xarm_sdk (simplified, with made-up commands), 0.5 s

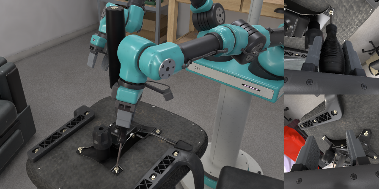R 713 -260 973, 48 -1 -88, -86 21 -47, 49. L 878 53 972, 24 -4 -97, 84 51 19, 34. Camera 1319 519 1450, -63 -57 -53, -67 74 0
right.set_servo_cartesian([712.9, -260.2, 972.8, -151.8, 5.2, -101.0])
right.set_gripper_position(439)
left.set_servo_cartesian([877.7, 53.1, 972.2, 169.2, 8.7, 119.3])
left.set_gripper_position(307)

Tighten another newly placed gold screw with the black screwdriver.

right.set_servo_cartesian([712.9, -260.1, 972.7, -151.8, 5.2, -101.0])
left.set_servo_cartesian([879.3, 53.7, 966.6, 175.0, 13.0, 150.4])
left.set_gripper_position(4)
